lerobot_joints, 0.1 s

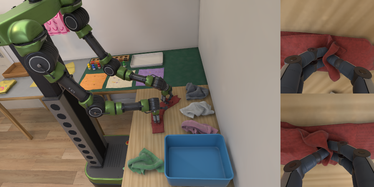R joints -15 13 67 39 -77 91, 514 -40 23, 0 -2 -100, 10 -99 2, 0, tips 0 -5 141, 12 8 144, -12 8 145. L joints -15 17 62 -36 -59 -113, 591 137 22, -2 -1 -100, 79 61 -2, 0, tips 0 7 142, 12 -7 144, -12 -6 144. Torso joints 758. Base. Camera 651 -893 1062, -18 73 -66, 98 9 -17
{"right_j1.pos": -14.7, "right_j2.pos": 13.2, "right_j3.pos": 66.9, "right_j4.pos": 39.5, "right_j5.pos": -76.9, "right_j6.pos": 90.6, "right_grip.pos": 0, "right_thumb_x.pos": 0.0, "right_thumb_y.pos": -4.5, "right_thumb_z.pos": 141.4, "right_index_x.pos": 11.5, "right_index_y.pos": 7.6, "right_index_z.pos": 144.1, "right_middle_x.pos": -11.5, "right_middle_y.pos": 8.4, "right_middle_z.pos": 144.6, "left_j1.pos": -15.4, "left_j2.pos": 16.9, "left_j3.pos": 61.7, "left_j4.pos": -36.2, "left_j5.pos": -58.5, "left_j6.pos": -113.0, "left_grip.pos": 0, "left_thumb_x.pos": 0.0, "left_thumb_y.pos": 6.8, "left_thumb_z.pos": 142.3, "left_index_x.pos": 11.5, "left_index_y.pos": -7.2, "left_index_z.pos": 144.3, "left_middle_x.pos": -11.5, "left_middle_y.pos": -6.3, "left_middle_z.pos": 144.4, "t1.pos": 758.4, "forward.pos": 0.0, "left.pos": 0.0, "turn_left.pos": 0.0}

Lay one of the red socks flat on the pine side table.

{"right_j1.pos": -14.8, "right_j2.pos": 13.5, "right_j3.pos": 66.3, "right_j4.pos": 39.6, "right_j5.pos": -76.5, "right_j6.pos": 90.3, "right_grip.pos": 0, "right_thumb_x.pos": 0.0, "right_thumb_y.pos": 12.4, "right_thumb_z.pos": 131.3, "right_index_x.pos": 11.5, "right_index_y.pos": -7.3, "right_index_z.pos": 137.1, "right_middle_x.pos": -11.5, "right_middle_y.pos": -7.4, "right_middle_z.pos": 137.3, "left_j1.pos": -15.5, "left_j2.pos": 17.2, "left_j3.pos": 61.0, "left_j4.pos": -36.4, "left_j5.pos": -58.3, "left_j6.pos": -112.6, "left_grip.pos": 0, "left_thumb_x.pos": 0.0, "left_thumb_y.pos": -12.0, "left_thumb_z.pos": 131.4, "left_index_x.pos": 11.5, "left_index_y.pos": 8.4, "left_index_z.pos": 136.4, "left_middle_x.pos": -11.5, "left_middle_y.pos": 9.4, "left_middle_z.pos": 136.4, "t1.pos": 758.3, "forward.pos": 0.0, "left.pos": 0.0, "turn_left.pos": 0.0}
